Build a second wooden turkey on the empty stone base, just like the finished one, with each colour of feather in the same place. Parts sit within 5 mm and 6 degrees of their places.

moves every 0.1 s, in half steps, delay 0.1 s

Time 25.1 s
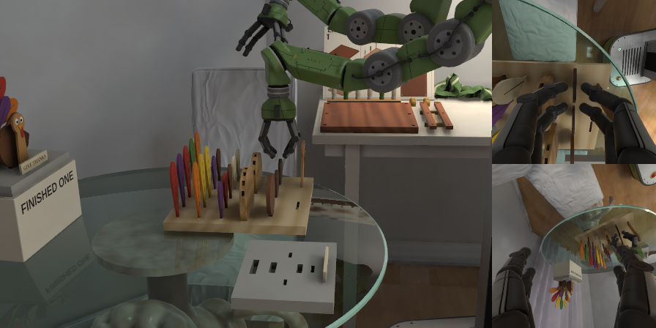C520 R511584747462583459573500432126t518426647i518574647m482574647r482426647e589566727 L521640671500600494599499485018t518517647i518483647m482483647r482517646e584578630

hold
hold
L503498496
L503498494
hold
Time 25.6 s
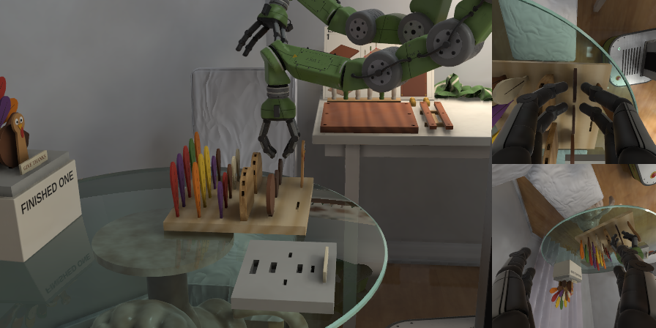C520 R511584747462583459573500432126t518426647i518574647m482574647r482426647e589566727 L521640671500600494599499485018t518517647i518483647m482483647r482517646e584578630

hold
hold
L504508499
L504518499500500502500
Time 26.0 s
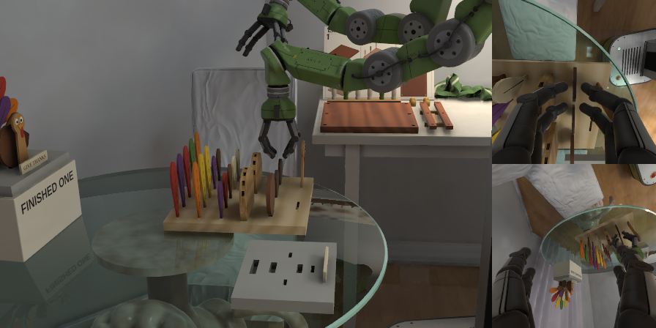C520 R511584747462583459573500432126t518426647i518574647m482574647r482426647e589566727 L521640671500600494599499485018t518517647i518483647m482483647r482517646e584578629

L504526497
L504530497
L502528500
L502522500
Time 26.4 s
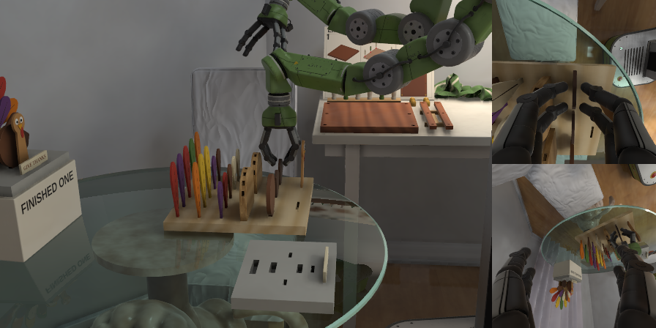C520 R511584747462583459573500432126t518426647i518574647m482574647r482426647e589566727 L521646671500600494599500485018t518517647i518483647m482483647r482517646e585580629

L504510497
hold
hold
L502498498
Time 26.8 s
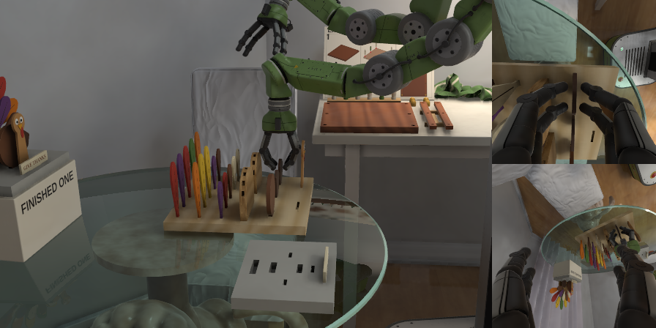C520 R511584747462583459573500432126t518426647i518574647m482574647r482426647e589566727 L521648671499600494599500485018t518517647i518483647m482483647r482517646e585580629

Lt500497500i500503500m500503500r500498501
Lt500495500i500505500m500505500r500496501
Lt500495500i500505500m500505500
Lt500495500i500505500m500505500r500494500
Lt500495500i500505500m500505500r500494500
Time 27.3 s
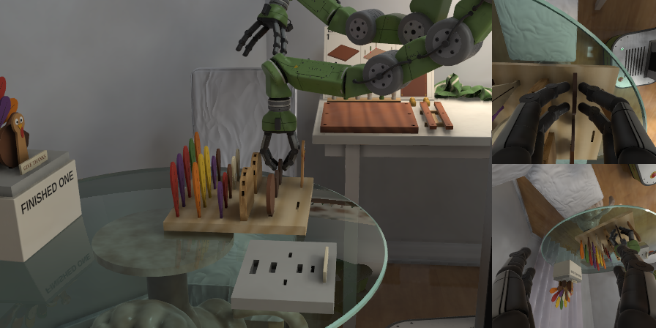C520 R511584747462583459573500432126t518426647i518574647m482574647r482426647e589566727 L521648671500600494599500485010t518513647i518487647m482487647r482514647e585580629

Lt500495500i500505500m500505500r500494500
Lt500499500i500503500m500505500r500494500
Lt500497498i500506497m500505497r500494497
Lt500491496i500513494m500512494r500487494
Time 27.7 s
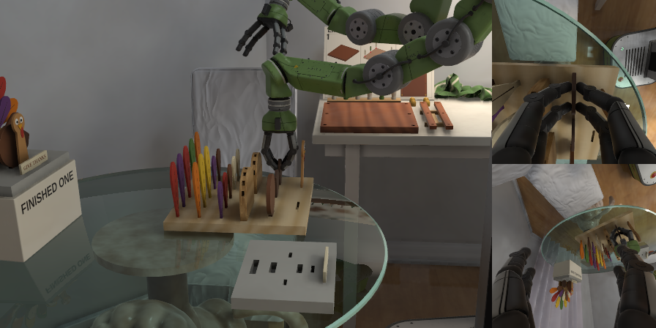C520 R511584747462583459573500432126t518426647i518574647m482574647r482426647e589566727 L521648671499600494599500485003t518509647i518490647m482490647r482510648e585580629

Lt500486493i500519490m500519490r500481489
L502496498t500486493i500519490m500520490r500480489
L502480498r500481490
L504462497
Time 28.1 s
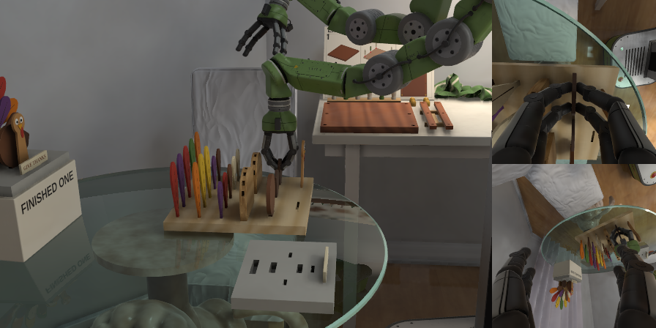C520 R511584747462583459573500432126t518426647i518574647m482574647r482426647e589566727 L521648671500600494599500485000t518508646i518491646m482491646r482508646e585580629

L503444496
L503430492
L501424478
L503430461
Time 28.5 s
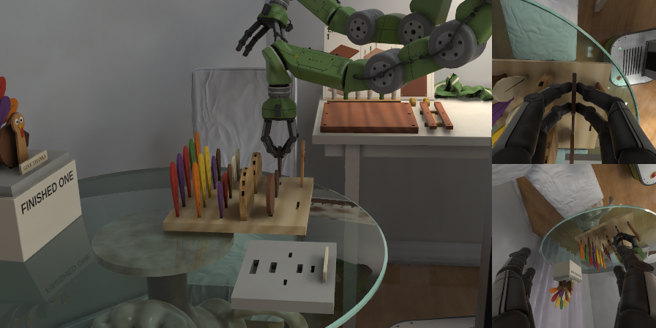C520 R511584747462583459573500432126t518426647i518574647m482574647r482426647e589566727 L521637670499600495599500485000t518508646i518491646m482491646r482508646e585579629

L502442437
L501458415502500498500
L501472399
L502484391e513518448
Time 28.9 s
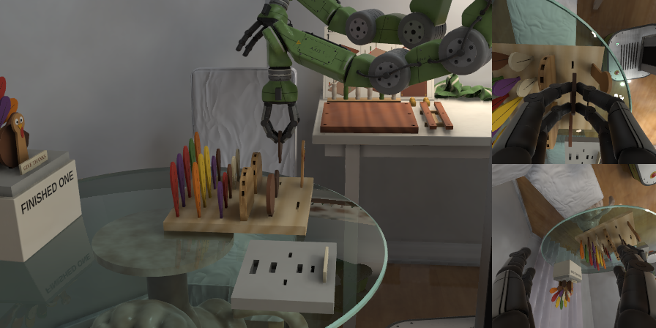C520 R511584747462583459573500432126t518426647i518574647m482574647r482426647e589566727 L521626661499600495599500485000t518508646i518491646m482491646r482508646e587579622

L501494389500500500500
L501502389
L500506391502500498500
L502508391e512508452
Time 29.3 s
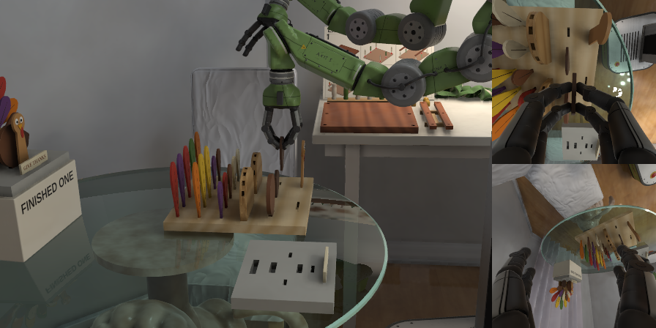C520 R511584747462583459573500432126t518426647i518574647m482574647r482426647e588566727 L521623635499600497599501485000t518508646i518491646m482491646r482508646e591583611

Re498500500 L501510389e514504456
L502512391500500500500
L502514391
L502516391500500500500
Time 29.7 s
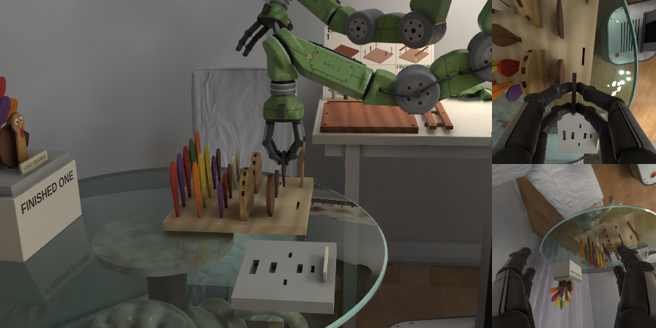C520 R511584747462583459573500432126t518426647i518574647m482574647r482426647e588566727 L521625615500600498599500485000t518508646i518491646m482491646r482508646e594585601

L500516393502500500500
L500516393
L500518393
L500520395500500502500
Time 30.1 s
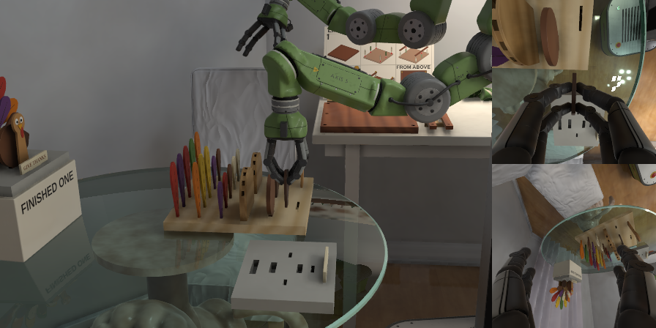C520 R511584747462583459573500432126t518426647i518574647m482574647r482426647e588566727 L521629589500600500599500485000t518508646i518492646m482491646r482508646e595587592

L501522401
L502522411e494512467
L502524427e493512475
L501526449
